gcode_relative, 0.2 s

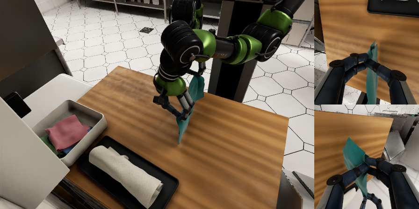R 396 -64 153, 27 67 -69, -19 74 64, 0, tips 0 -5 141, 12 7 143, -12 7 144. L 617 -34 155, 5 33 -94, -1 -94 -33, 0, tips 0 5 141, 12 -5 144, -12 -6 144. Base. Camera 961 115 600, -57 -39 -72, -49 87 -7

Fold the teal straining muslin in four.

T1 G91 G1 X-0.7 Y1.7 Z-2.1 A2.8 B2.1 C-1.7 S0.0
T2 G91 G1 X0.9 Y-11.2 Z-2.3 A0.9 B1.2 C-3.0 S0.0
